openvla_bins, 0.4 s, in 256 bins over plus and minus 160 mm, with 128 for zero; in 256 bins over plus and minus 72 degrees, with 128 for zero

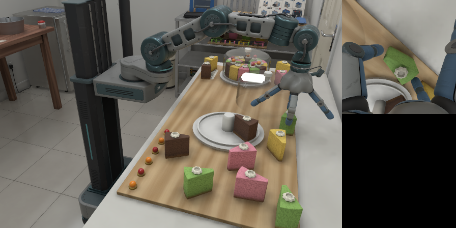R 412 -3 1012, 0 87 49, -37 46 -81, 89, tips 0 -54 157, 124 0 138, 0 54 157, -124 0 138. Base. Camera 574, 0 -87 -49

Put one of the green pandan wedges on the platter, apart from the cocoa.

128 128 128 128 128 128 122 128 134 128 128 128 128 128 123 128 128 128 128 128 128 128
